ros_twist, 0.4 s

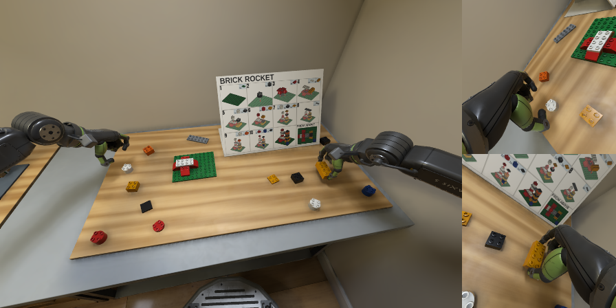R 471 -345 59, 0 1 -100, 100 6 0, 37, tips 15 12 124, 14 83 125, 7 43 65, -10 40 58, -21 40 52. L 521 371 91, 0 0 -100, -94 34 0, 27, tips 16 -18 106, 16 -77 108, 6 -44 74, -10 -40 66, -22 -39 59. Base. Head -2 46. Camera 102 -3 525, 69 -2 -72, -3 -100 0

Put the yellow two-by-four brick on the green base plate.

right_twist: {linear: {x: 0.016, y: 0.109, z: 0.060}, angular: {x: 0.00, y: 0.00, z: 0.04}}
right_gripper: {position: 0.022}
right_thumb: {thumb_x: 0.000, thumb_y: 0.000, thumb_z: 0.000}
right_index: {index_x: 0.000, index_y: 0.000, index_z: 0.000}
right_middle: {middle_x: 0.000, middle_y: 0.001, middle_z: -0.004}
right_ring: {ring_x: -0.003, ring_y: 0.002, ring_z: -0.002}
right_little: {little_x: 0.000, little_y: 0.000, little_z: 0.000}
left_twist: {linear: {x: 0.000, y: 0.000, z: 0.000}, angular: {x: 0.00, y: 0.00, z: 0.00}}
left_gripper: {position: 0.028}
left_thumb: {thumb_x: 0.000, thumb_y: 0.000, thumb_z: 0.000}
left_index: {index_x: 0.000, index_y: 0.000, index_z: 0.000}
left_middle: {middle_x: 0.000, middle_y: 0.000, middle_z: 0.000}
left_ring: {ring_x: 0.000, ring_y: 0.000, ring_z: 0.000}
left_little: {little_x: 0.000, little_y: 0.000, little_z: 0.000}
cmd_vel: {linear: {x: 0.000, y: 0.000}, angular: {z: 0.000}}
head: {pan: 0.00, tilt: 0.00}
